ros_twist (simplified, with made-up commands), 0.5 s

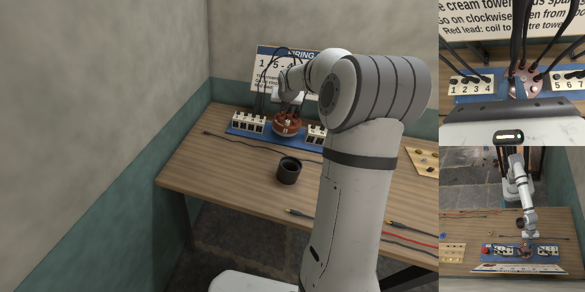R 754 49 164, 61 -8 -79, -10 -100 3, 13. Base. Camera 5 167 599, 72 15 -68, 21 -98 0

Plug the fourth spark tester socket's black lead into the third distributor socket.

twist: {linear: {x: 0.011, y: 0.012, z: 0.000}, angular: {x: 0.03, y: -0.07, z: -0.04}}
gripper: {position: 0.000}
cmd_vel: {linear: {x: 0.000, y: 0.000}, angular: {z: 0.000}}
